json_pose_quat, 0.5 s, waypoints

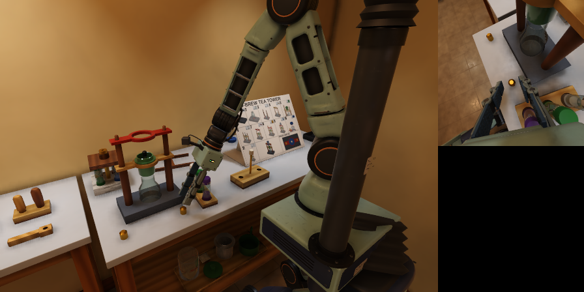R 355 253 811, 11 49 -87, 98 -21 0, 42. Base. Camera -260 537 1278, 76 -51 -40, -56 -83 -1
{"arm": {"position": [0.355, 0.253, 0.811], "rotation": [0.160, -0.752, -0.607, -0.202], "gripper": 0.042}, "base": [0.000, 0.000, 0.000]}

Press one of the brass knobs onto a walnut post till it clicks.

{"arm": {"position": [0.356, 0.267, 0.770], "rotation": [0.159, -0.754, -0.604, -0.202]}}
